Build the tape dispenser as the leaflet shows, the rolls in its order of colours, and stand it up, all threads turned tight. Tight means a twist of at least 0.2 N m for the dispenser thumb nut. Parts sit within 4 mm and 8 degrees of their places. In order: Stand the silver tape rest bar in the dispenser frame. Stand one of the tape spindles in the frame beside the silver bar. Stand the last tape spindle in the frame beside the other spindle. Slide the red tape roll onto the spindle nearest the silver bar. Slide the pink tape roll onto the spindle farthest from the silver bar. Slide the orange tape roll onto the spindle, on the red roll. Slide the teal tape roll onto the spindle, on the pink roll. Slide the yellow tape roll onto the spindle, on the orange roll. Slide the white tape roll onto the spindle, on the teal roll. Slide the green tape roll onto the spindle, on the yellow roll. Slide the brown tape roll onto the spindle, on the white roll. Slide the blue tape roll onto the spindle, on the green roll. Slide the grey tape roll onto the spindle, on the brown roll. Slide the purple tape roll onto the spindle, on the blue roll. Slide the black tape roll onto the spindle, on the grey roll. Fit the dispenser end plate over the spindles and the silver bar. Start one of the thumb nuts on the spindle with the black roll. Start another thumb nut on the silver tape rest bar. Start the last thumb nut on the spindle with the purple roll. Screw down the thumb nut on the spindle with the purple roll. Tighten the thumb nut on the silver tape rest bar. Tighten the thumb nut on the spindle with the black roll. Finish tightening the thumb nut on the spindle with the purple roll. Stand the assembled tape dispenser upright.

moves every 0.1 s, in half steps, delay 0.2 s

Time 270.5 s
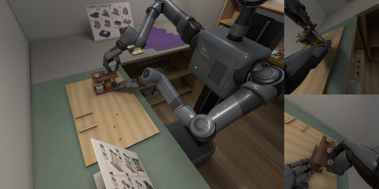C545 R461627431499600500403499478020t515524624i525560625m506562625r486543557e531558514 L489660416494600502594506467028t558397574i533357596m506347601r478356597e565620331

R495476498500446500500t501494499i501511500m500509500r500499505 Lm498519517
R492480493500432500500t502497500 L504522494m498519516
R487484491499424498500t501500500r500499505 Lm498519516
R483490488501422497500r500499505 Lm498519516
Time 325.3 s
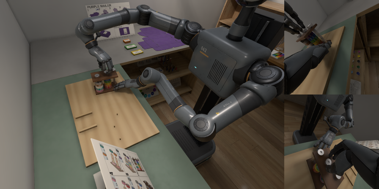C545 R453625425499600499588501453030t516524623i526570625m506570625r487540566e503567483 L489660416494600502594506467028t558397574i533357596m506347601r478356597e565620331

R499512503502488499500 Lm498517516
Lm498517516
R498502501 Lm498518516
Lm498518516
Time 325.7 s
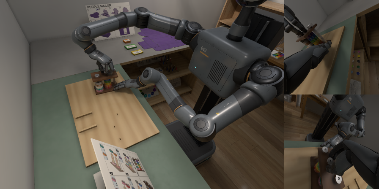C545 R453628425499600500596500473030t516524623i526570625m506570625r487540566e500568475 L489660416494600502594506467028t558397574i533357596m506347601r478356597e565620331

Lm498518516
Rt500503500i500497500m500497500 Lm498517516
R498502501500502500500t500505500i500495500m500495500 Lm498517516
R496502502500504500500i500495500m500495500 Lm498517516
R496502502500506500500t500501500i499495500m500495500 Lm497517515
R498502501502510499500t501499500i499495500m500495500 Lm497517515
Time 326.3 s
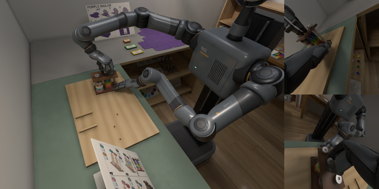C545 R453628425499600500596501472025t516526623i525568625m506567625r487540566e500568475 L489660416494600502594506467028t558397574i533357596m506347601r478356597e565620331

R498502501502522499500i499494500m500495500 Lm497517515
R498502501500540500500i500500499m500495500 Lm497517515
R497502499498568501500t501507499i500496499m500497499 Lm497517515
R496502500498594501500t502520495i499491497m500492496r500500498e537480580 Lm497517516
